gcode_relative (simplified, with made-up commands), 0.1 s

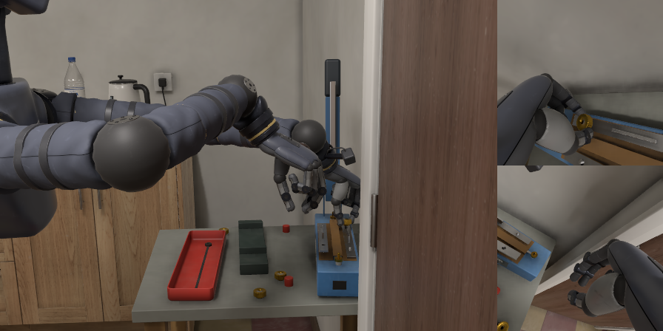R 590 -178 202, 0 0 -100, 97 -24 0, 11, tips 15 34 125, 23 59 125, 7 60 126, -10 40 66, -21 39 60. L 753 58 82, -3 -2 -100, -89 -45 3, 9, tips 15 -29 124, 15 -61 126, 6 -45 62, -10 -43 56, -22 -42 51. Base. Camera 374 -1163 525, 13 96 -24, 99 -14 -2

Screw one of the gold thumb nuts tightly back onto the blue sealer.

T1 G91 G1 X0.0 Y0.0 Z0.0 A0.0 B0.0 C0.0 S11.0
T2 G91 G1 X-0.1 Y0.1 Z5.9 A0.0 B0.0 C0.0 S0.0
